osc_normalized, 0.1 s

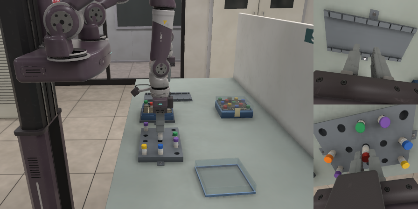R 346 -143 76, 0 0 -100, -1 -100 0, 16. L 388 396 105, -1 0 -100, 100 -1 -1, 26. Base. Camera 330 -1056 510, 0 94 -35, 100 -1 -1

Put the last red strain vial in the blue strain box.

[0.006, 0.050, 0.112, 0.000, 0.000, 0.000, 0.99, 0.000, 0.000, 0.000, 0.000, 0.000, 0.000, 0.45, 0.000, 0.000, 0.000]
